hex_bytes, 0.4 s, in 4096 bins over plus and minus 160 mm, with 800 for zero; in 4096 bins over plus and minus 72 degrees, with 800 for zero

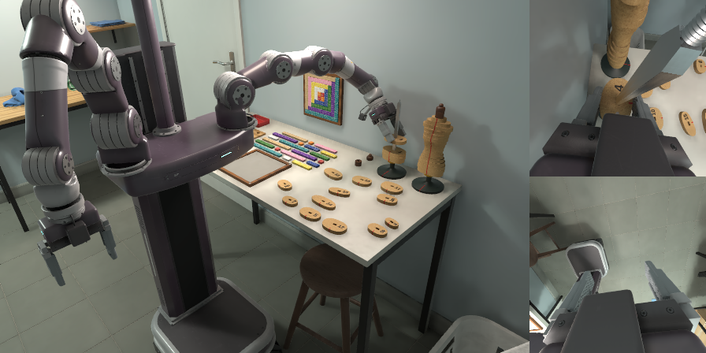R -390 508 585, 0 100 0, -74 0 -67, 94. L 452 600 1317, 39 74 -55, -81 0 -58, 55. Base. Camera 1514, -3 49 87, 100 6 0

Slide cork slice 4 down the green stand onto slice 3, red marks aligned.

8008008008008008000006FF805919800800800859800800800
